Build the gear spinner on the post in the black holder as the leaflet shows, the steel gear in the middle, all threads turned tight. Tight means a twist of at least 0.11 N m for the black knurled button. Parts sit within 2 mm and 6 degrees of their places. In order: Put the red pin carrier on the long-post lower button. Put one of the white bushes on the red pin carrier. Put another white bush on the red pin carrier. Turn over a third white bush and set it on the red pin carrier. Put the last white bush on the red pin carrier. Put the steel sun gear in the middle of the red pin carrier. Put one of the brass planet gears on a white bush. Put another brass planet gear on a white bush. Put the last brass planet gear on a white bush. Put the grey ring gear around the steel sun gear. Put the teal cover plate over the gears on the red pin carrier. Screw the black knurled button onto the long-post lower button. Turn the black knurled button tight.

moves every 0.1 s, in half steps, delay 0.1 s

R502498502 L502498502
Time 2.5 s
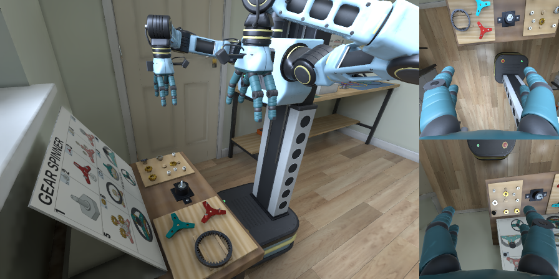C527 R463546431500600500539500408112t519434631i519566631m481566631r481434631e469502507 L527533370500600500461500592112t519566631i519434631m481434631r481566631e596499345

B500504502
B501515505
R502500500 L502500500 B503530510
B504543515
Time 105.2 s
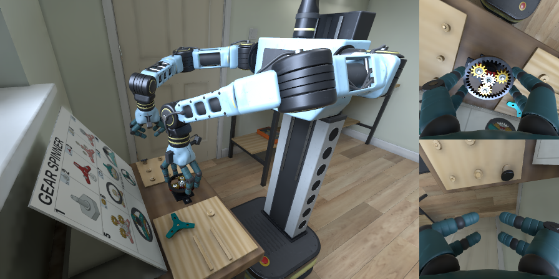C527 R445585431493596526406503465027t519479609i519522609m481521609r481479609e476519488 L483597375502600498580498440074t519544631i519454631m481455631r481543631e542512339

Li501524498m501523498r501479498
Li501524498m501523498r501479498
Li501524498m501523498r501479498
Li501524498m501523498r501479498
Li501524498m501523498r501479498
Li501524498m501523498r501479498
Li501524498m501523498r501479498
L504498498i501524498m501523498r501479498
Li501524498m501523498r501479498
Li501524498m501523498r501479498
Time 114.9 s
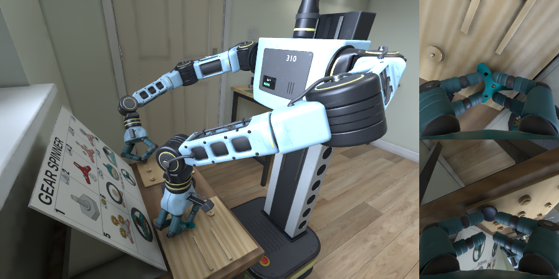C527 R442603411530582452595477520014t519486609i519516609m481512607r481488608e478533487 L486606343500600501449500414012t519511611i519483610m481483610r481512610e554519325

Ri500492495m500497499r500503499 Lr500493498
Lr500493498
Lt500497497i500503498m500502498r500497497
Lt500496496i500506496m500506497r500494495
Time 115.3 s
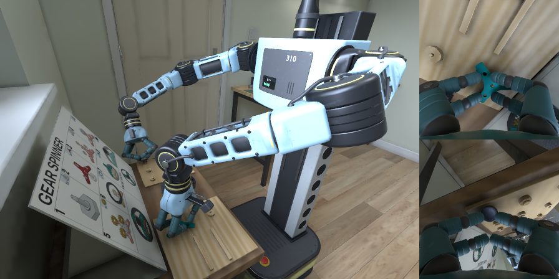C527 R442603411530582452595477520014t519486609i519516609m481508605r481492605e478533488 L486606342500600501449500414012t519509611i519481610m481481610r481510611e554519325

Lt500494495i500509495m500509495r500492493
Lt500493495i500509495m500509495r500491493
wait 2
R502492500 L506494504
R504482500 L506482504
R506460502 L506456506
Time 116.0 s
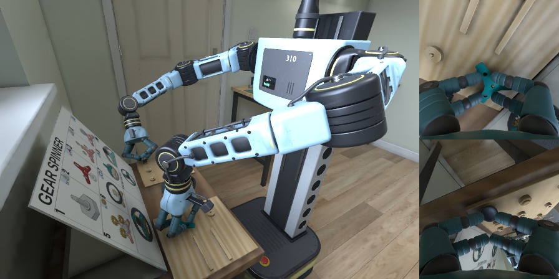C527 R442602410530582452595477520014t519486609i519516609m481508605r481492605e478533488 L486606343500600501449501414011t519509610i519482610m481482609r481511610e554519325

R512438508 L504430512498504500500
R534432520 L500424538498514500500
R558438531e509466574 L497436570498526498500e478468518
R564456535e513472574 L495460604500536496500e462480534
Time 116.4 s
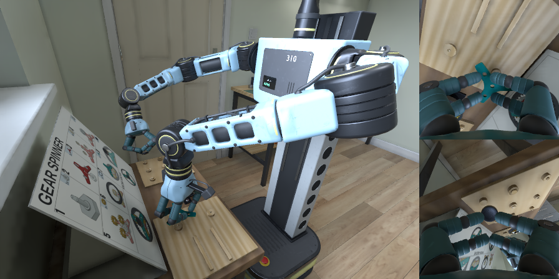C527 R445594412530583452595477520014t519486609i519516609m481508605r481492605e478530492 L486597346500600500446500416011t519509610i519481610m481482610r481510610e555515324

R560470533e513478560 L495478628500544494500e451488551
R542482522 L495492638500548494500
R524492512 L495498634500548496500
L497510606500538498500
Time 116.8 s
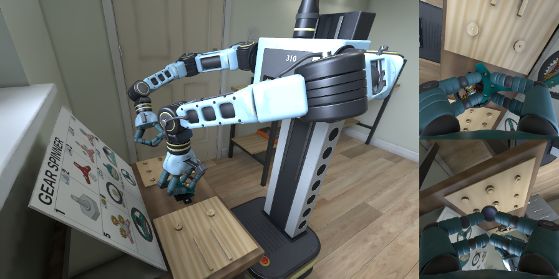C527 R453590416529583452595478520014t519486609i519516609m481508605r481492605e480526503 L485594364502600499429501430011t519509610i519481610m481482610r481510610e549513330

L501518574500526498500
L502518540
hold
L502504506
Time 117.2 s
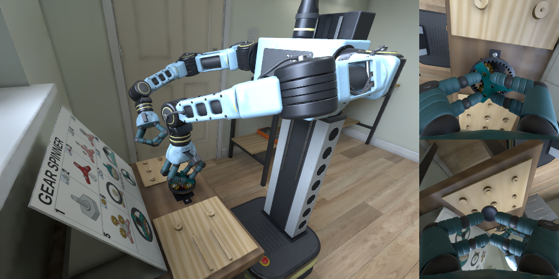C527 R453590417530582452595477520014t519486609i519516609m481508605r481492605e480526504 L485596376504600498419502441011t519509610i519481610m481482610r481510610e543515337

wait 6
R504498498
hold
hold
hold
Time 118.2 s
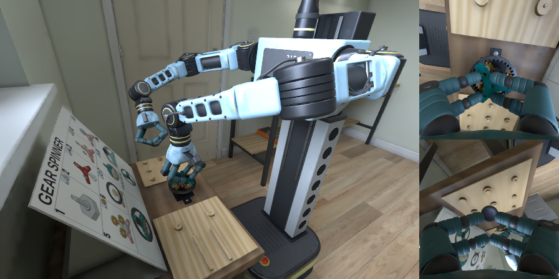C527 R454590417530582452595477520014t519486609i519516609m481508605r481492605e480526504 L484596376504600499419502441011t519509610i519481610m481482610r481510610e543515338

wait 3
L502498498504502498500
L502500498508502496500
L502502496510502494500
L502506496510500496500
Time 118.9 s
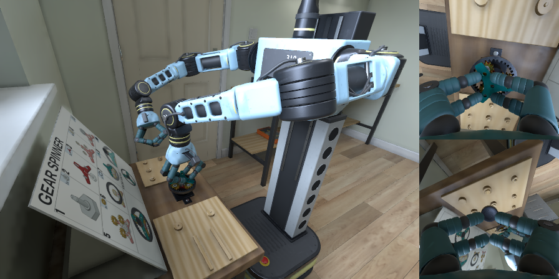C527 R454590417530582452595477520014t519486609i519516609m481508605r481492605e480526503 L485596376505600501419504442011t519509610i519481610m481482610r481510610e543515338

L502508496
L504510498504500498500
L504512500
L502512500
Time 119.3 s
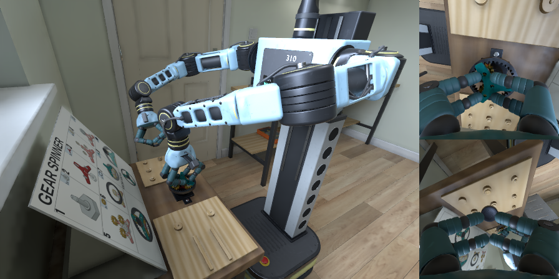C527 R454590417530582452595477520014t519486609i519516609m481508605r481492605e480526503 L485598376507600504419508442011t519509610i519481610m481482610r481510610e544517337

L502510500
hold
hold
hold
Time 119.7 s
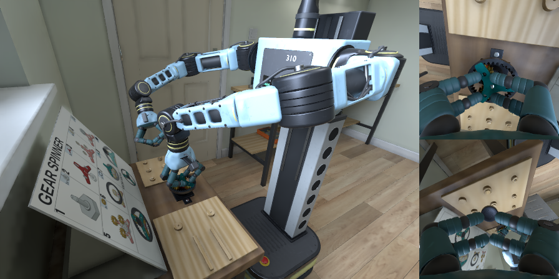C527 R454590417530582452595477520014t519486609i519516609m481508605r481492605e480526504 L484599376507600505419508442011t519508609i519481611m481482610r481510609e543518338

Lt500496497i500509494m500508495r500494496
Lt500503498i500504496m500503496r500501498
Lt500511500i500498498m500498498r500510500
Lt500512500i500496499m500496499r500512500
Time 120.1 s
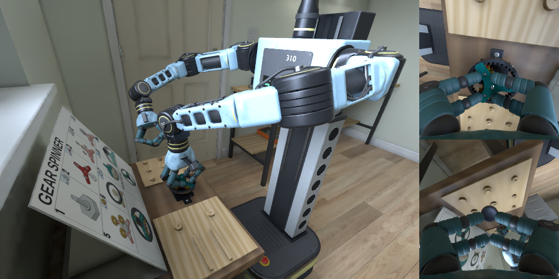C527 R454590417530582452595477520014t519486609i519516609m481508605r481492605e480526503 L485599376507600505419508442012t519510608i519482609m481482609r481511609e543519338

Lt500512501i500494501m500494501r500512501
Lt500506500i500497500m500497500r500506500
Lt500502500m500499500
hold
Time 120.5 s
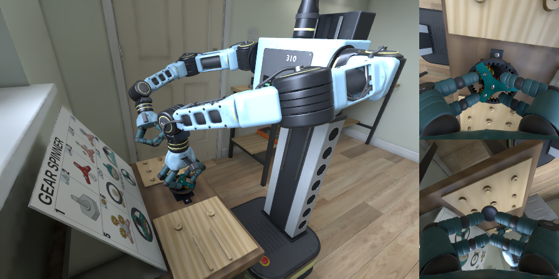C527 R454590417530582452595477520014t519486609i519516609m481508605r481492605e480526503 L485599376507600505419508442029t519523609i519478609m481478609r481523609e543518338

L502490500
L502474500
L506450494e508468488
L512426482
R510498490502496504500 L527426454
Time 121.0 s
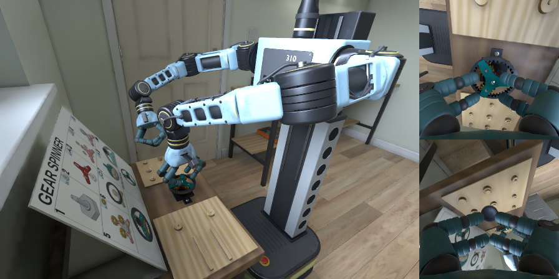C527 R453590417530582452595477520014t519486609i519516609m481508605r481492605e480526503 L485595376507600505419508442029t519523609i519478609m481478609r481523609e544517337

R522498474504488508500 L547446419
R541500448512476516500 L563470387e577476419
R563502419518462526500t500504498i500491494 L573488369e589484417
R581502395524452536500 L576496361e593490423
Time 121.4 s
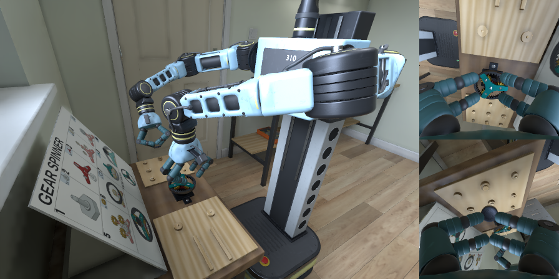C527 R457590412530585457594480527014t519486609i519516609m481508605r481492605e480526501 L491587364506600504419508442029t519523609i519478609m481478609r481523609e551511328

R591504383528444540500 L578500361e597494431
R595502377530440544500 L578500361e599494439
R599502375530438544500 L579500363
R599502373530438546500e518476314 L571500377
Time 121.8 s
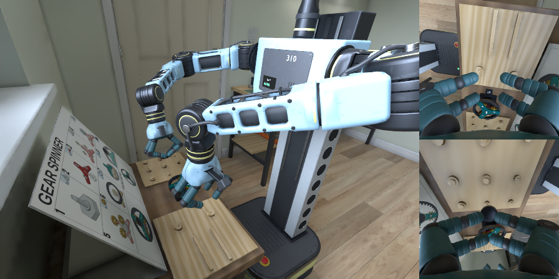C527 R470591395521595478585493552013t519485609i519515608m481508605r481492605e476524483 L502587343506600505419508442029t519523609i519478609m481478609r481523609e566509317

R597504375530438546500e538476314 L557500401
R585510393526446540500e550482331 L541500434
R563520421520460530500 L524500464
R539522454512474520500
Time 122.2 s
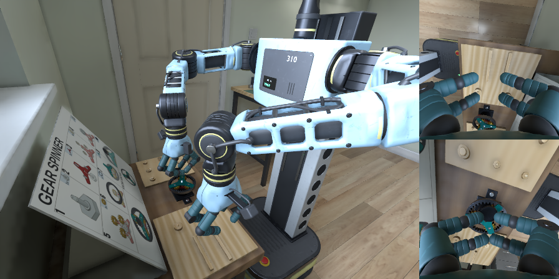C527 R484593377504600498566499575013t519485609i519515608m481508605r481492605e480520456 L511587328507600505419508442029t519523609i519478609m481478609r481523609e578509311

R520516478
Rt500506497i500493496
hold
hold
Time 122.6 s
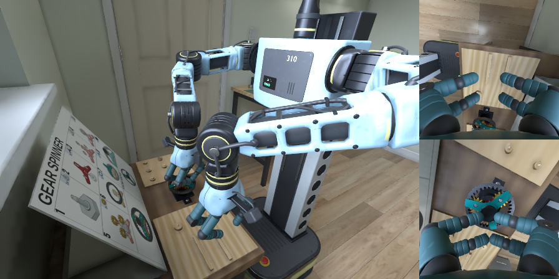C527 R487595373497600502559500580014t519485610i519515608m481508605r481492605e484520446 L512587327507600505419508442029t519523609i519478609m481478609r481523609e580509310

hold
hold
hold
hold
hold
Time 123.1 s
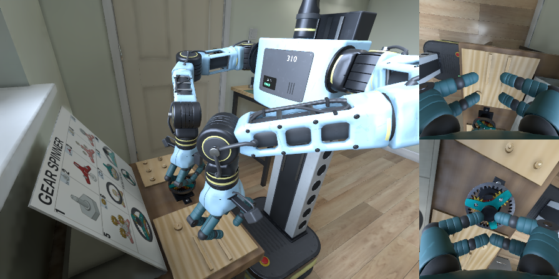C527 R487595372497600502559500580014t519485610i519515609m481508605r481492605e484520446 L512587327507600505419508442029t519523609i519478609m481478609r481523609e580509310

R500500506 L500498504
L498498504
hold
hold
hold
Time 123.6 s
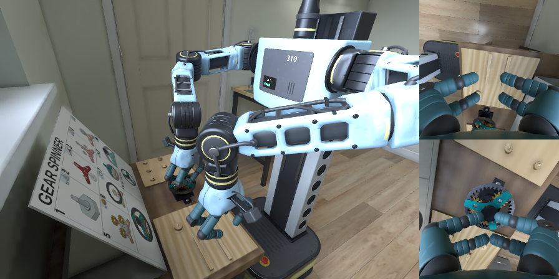C527 R487595373497600502559500580014t519485610i519515609m481508605r481492605e484520446 L511587327507600505419508442029t519523609i519478609m481478609r481523609e579509311

R500498504496500500500
R500500504494500502500
R500502504494500502500
R500506504
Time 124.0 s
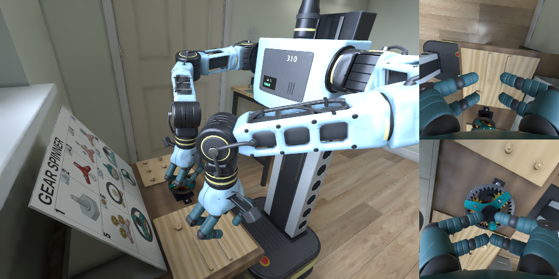C527 R487596373497600500559502580014t519485610i519515609m481508605r481492605e484520447 L511587327507600505419508442029t519523609i519478609m481478609r481523609e579509311

R500506504
R500506504498500500500 L502498502
hold
hold
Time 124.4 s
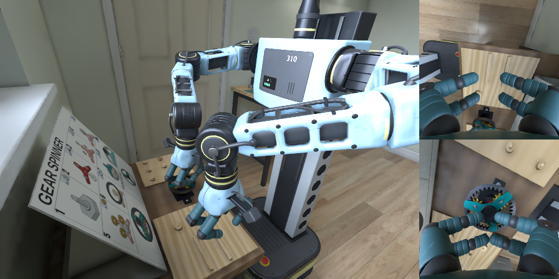C527 R487597373496600499559503580014t519485610i519515609m481508605r481492605e483521448 L511587327507600505419509442029t519523609i519478609m481478609r481523609e579509311

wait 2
R498502500500524500500
R496502496500550500500
R490502492500588500500
R484502492500620500500e512506482
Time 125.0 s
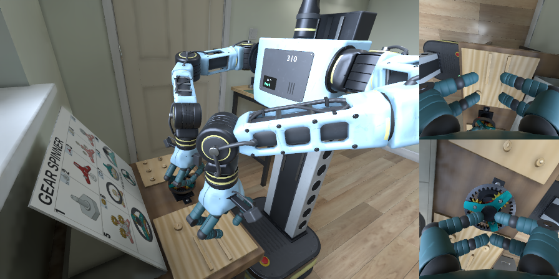C527 R486597373496600499566503575014t519485610i519515609m481508605r481492605e484521447 L511587327507600505419508442029t519523609i519478609m481478609r481523609e579509311

R480502492500642500500e514504478
R478502496500652500500
R476502500498656500500
R476500504498656502500
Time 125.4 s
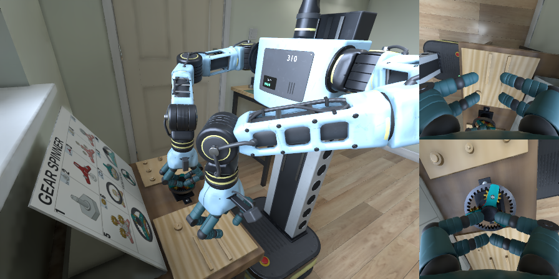C527 R484597371496600502598503518014t519485610i519515609m481508605r481492605e485522444 L511587327507600505419508442029t519523609i519478609m481478609r481523609e579509311

R476502510500658502500e502506500
R478502514500658500500e498504504
R480502518500658500500e496502506
R484502522500658500500e492506514
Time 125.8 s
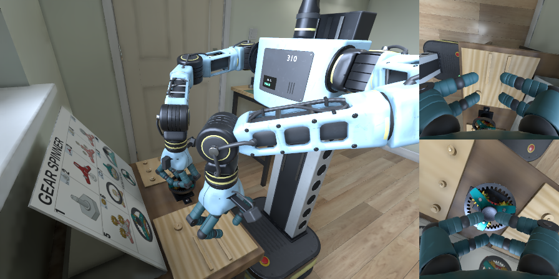C527 R480597373499600504573504432014t519485610i519515609m481508605r481492605e485523445 L511587327507600505419508442029t519523609i519478609m481478609r481523609e579509311

R488502524500658500500e488504524
R494500526500658502500e486504526
R498500528500658502500e484502530
R504502526500658500500e484500534
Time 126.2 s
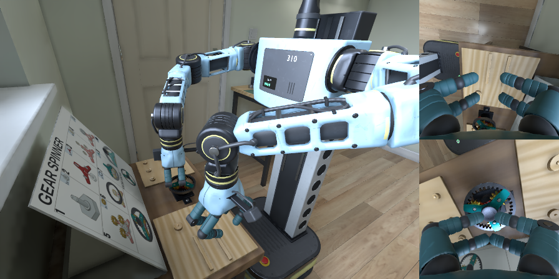C527 R478597375502600504510504401014t519485610i519515609m481508605r481492605e484523447 L511587327507600505419508442029t519523609i519478609m481478609r481523609e579509311

R508502526500658500500e486502532
R512502522500658500500e488504530
R516502520500658500500t500506495i500493496e488502528
R520502516500658500500e490502524
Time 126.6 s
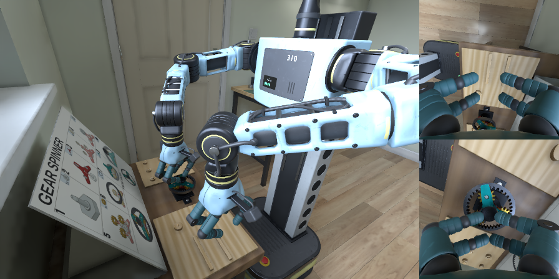C527 R480597379504600501426504432014t519485610i519515609m481508605r481492605e481523453 L511587327507600505419508442029t519523609i519478609m481478609r481523609e579509311

R522502512500658500500e492502520
R524502506500658500500e496504510
R524502502500658500500e498504506
R524500498500658498500e500504500
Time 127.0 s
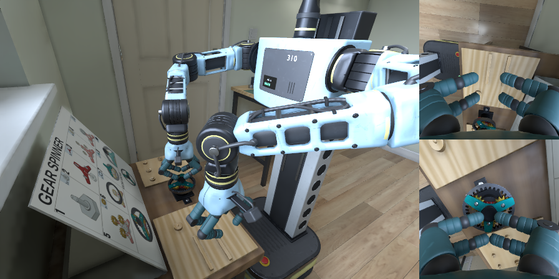C527 R483597380503600498400503498014t519485609i519515609m481508605r481492605e480523456 L511587327507600505419508442029t519523609i519478609m481478609r481523609e579509311

R522500492500658498500e504506492
R518500488500650498500e506506488
R512502490500612500500
R506502496500566500500
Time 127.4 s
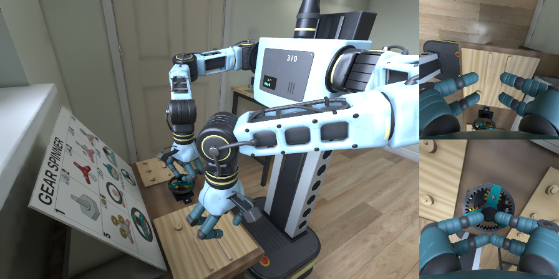C527 R486597379501600496431504572014t519485609i519515609m481508605r481492605e480523456 L511587327507600505419508442029t519523609i519478609m481478609r481523609e579509311

R502502500500530500500
hold
hold
hold
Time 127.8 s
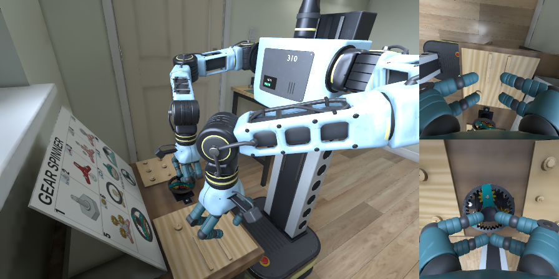C527 R487597378500600496454503589014t519485608i519515609m481508605r481492605e481524455 L511587327507600505419508442029t519523609i519478609m481478609r481523609e579509311

hold
R500498502500500500500
hold
hold
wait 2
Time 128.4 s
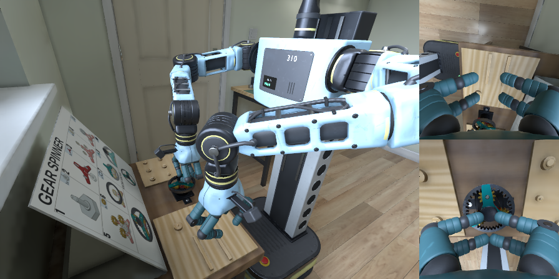C527 R487597378500600496455503589014t519485608i519515609m481508605r481492605e481524455 L511587327507600505419509442029t519523609i519478609m481478609r481523609e579509311

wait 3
Rt500505497
R500500504500498500500t500502499i500496498
R500502506498486500500t500499500i500501500
R494502512500446500500t500497500i500503500m500502500r500497500
